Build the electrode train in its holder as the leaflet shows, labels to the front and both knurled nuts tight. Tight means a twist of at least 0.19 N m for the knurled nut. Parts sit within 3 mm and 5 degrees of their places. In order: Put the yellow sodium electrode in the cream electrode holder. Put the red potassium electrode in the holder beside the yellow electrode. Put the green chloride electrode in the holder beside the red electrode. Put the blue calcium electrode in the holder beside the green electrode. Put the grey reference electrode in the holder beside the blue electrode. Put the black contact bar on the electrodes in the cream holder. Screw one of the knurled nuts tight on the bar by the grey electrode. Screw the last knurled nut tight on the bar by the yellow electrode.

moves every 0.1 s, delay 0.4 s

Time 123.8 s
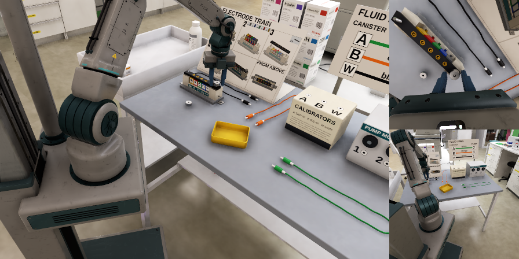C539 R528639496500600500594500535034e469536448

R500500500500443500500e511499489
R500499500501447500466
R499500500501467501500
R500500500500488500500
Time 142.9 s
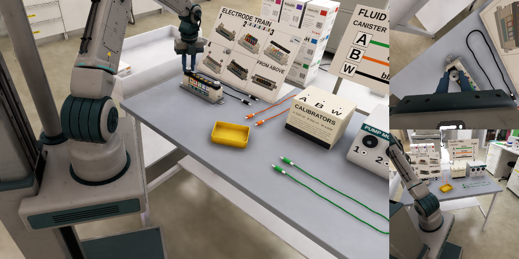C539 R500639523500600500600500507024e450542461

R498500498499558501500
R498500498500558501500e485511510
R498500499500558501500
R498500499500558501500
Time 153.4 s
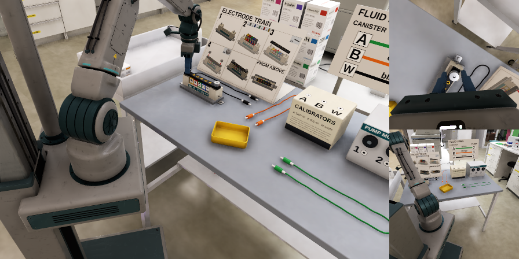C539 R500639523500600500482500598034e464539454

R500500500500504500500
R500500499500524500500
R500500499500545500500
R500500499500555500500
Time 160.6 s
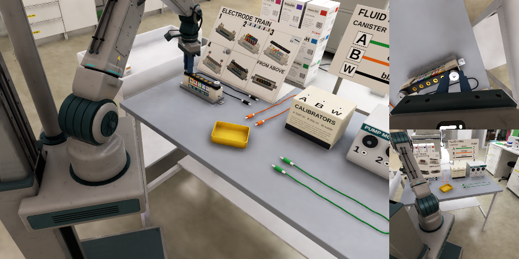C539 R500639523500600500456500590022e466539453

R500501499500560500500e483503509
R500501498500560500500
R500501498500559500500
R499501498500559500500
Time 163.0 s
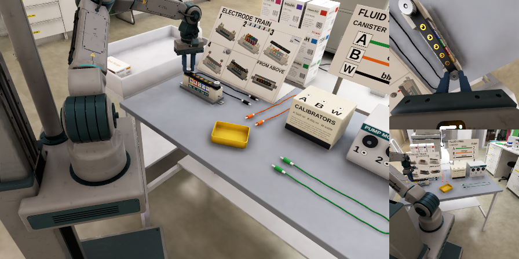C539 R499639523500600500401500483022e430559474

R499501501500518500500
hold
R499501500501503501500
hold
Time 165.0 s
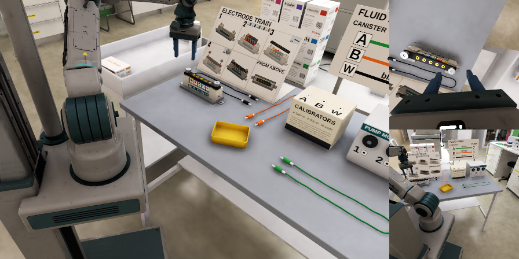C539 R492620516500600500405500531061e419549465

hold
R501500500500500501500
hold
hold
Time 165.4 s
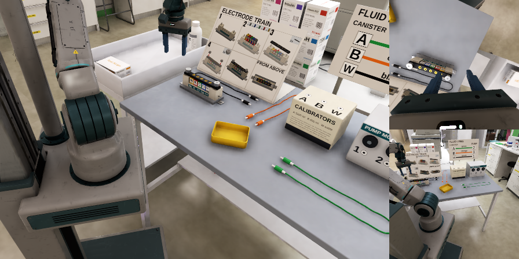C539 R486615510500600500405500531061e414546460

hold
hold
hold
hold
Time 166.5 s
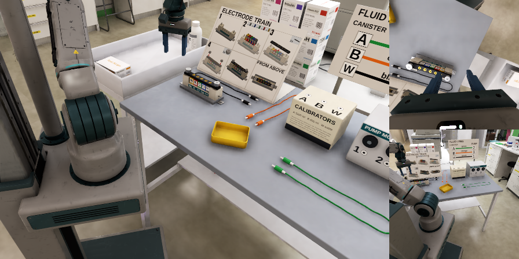C539 R486615510499600500405499531061e415546460

done
